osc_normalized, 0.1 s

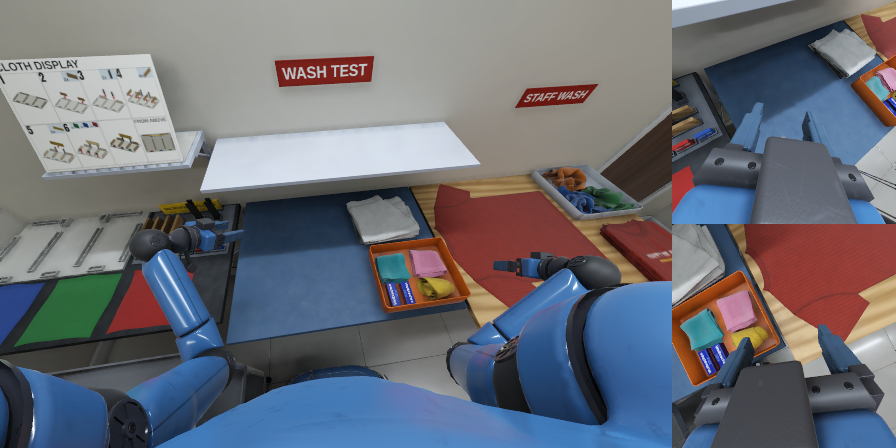R 361 -586 1050, 49 -13 -86, -26 -96 -1, 93. L 565 278 1095, 61 -48 -62, -62 -79 0, 58. Base. Head -6 52. Camera 105 -8 1671, 61 -7 -79, -11 -99 0

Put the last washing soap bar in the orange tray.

done
